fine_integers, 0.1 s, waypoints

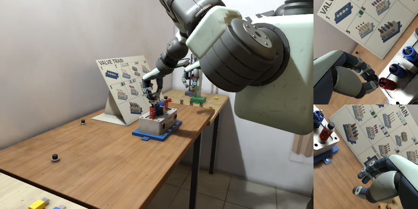R 520 -208 156, 0 0 -100, 87 50 0, 15, tips 12 26 105, 20 53 105, 6 53 105, -9 34 55. L 472 59 150, 0 0 -100, -95 -30 0, 9, tips 13 -28 104, 20 -49 105, 5 -50 104, -8 -35 51. Base. Camera -137 584 350, 72 -64 -27, -66 -75 3
51976,-20770,15557,-15675,-27198,11,1479,1227,2579,10468,1985,5313,10525,550,5322,10529,-854,3364,5531,47217,5869,15009,-25328,18564,-35,930,1339,-2773,10391,1993,-4880,10481,529,-5047,10418,-835,-3492,5099,0,0,0

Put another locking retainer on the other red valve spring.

51928,-20812,15525,-15642,-27287,-1,1517,1238,2555,10471,1986,5362,10536,548,5330,10526,-853,3367,5519,47085,5719,14209,-25320,18561,-33,613,1331,-3035,10317,1969,-4763,10445,527,-4909,10357,-834,-3500,5101,-36,-28,8
